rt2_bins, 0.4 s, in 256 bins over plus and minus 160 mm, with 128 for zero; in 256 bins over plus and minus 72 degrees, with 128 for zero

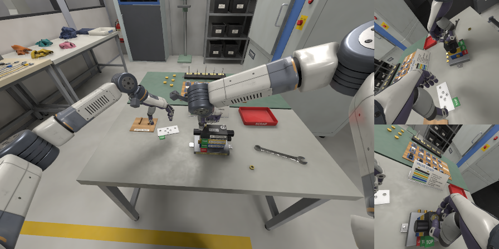R 559 -97 123, 0 0 -100, 84 -54 0, 4, tips 18 32 106, 18 60 108, 6 43 68, -10 41 61, -21 40 55. L 622 95 111, 0 0 -100, -33 94 0, 70, tips 15 -4 125, 21 -90 126, 4 -90 125, -12 -90 122, -27 -91 109. Base. Head -2 43. Camera 132 -3 533, 73 -3 -68, -4 -100 0

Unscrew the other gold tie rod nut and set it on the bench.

0 129 129 128 128 128 207 255 128 127 128 128 129 128 128 128 126 128 129 125 128 129 126 128 128 128 128 128 128 68 128 128 128 128 128 128 128 128 128 128 128 128 128 128 128 128 128 128 128 128
